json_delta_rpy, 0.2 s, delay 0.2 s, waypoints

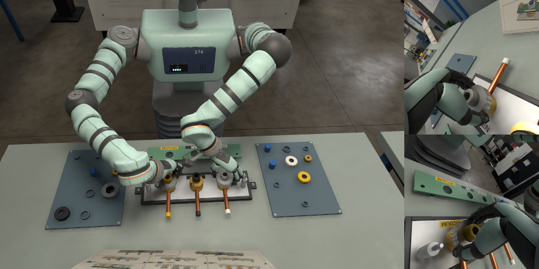R 542 -84 56, 0 1 -100, -66 75 0, 49, tips 13 7 105, 20 69 106, 5 69 105. L 545 86 54, 0 0 -100, -35 -94 0, 48, tips 11 -8 104, 20 -69 105, 5 -69 105. Base. Camera 988 -31 771, -65 6 -75, 7 100 2

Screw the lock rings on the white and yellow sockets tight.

{"right": {"position": {"x": 0.4, "y": 1.4, "z": 0.4}, "rotation": {"roll": -0.4, "pitch": 0.3, "yaw": -3.0}, "grip": 0.59, "thumb": {"thumb_x": -1.0, "thumb_y": 0.0, "thumb_z": 0.0}, "index": {"index_x": 0.0, "index_y": -0.9, "index_z": 0.0}, "middle": {"middle_x": 0.1, "middle_y": -1.6, "middle_z": -0.2}}, "left": {"position": {"x": 0.5, "y": 0.0, "z": 2.4}, "rotation": {"roll": 0.0, "pitch": 0.1, "yaw": -3.0}, "grip": 0.42, "thumb": {"thumb_x": 2.0, "thumb_y": -7.0, "thumb_z": 0.0}, "index": {"index_x": 0.0, "index_y": 3.0, "index_z": 0.0}, "middle": {"middle_x": 0.0, "middle_y": 3.0, "middle_z": -1.0}}, "base": {"forward": 0.3, "left": 0.6, "turn_left": 0.0}}
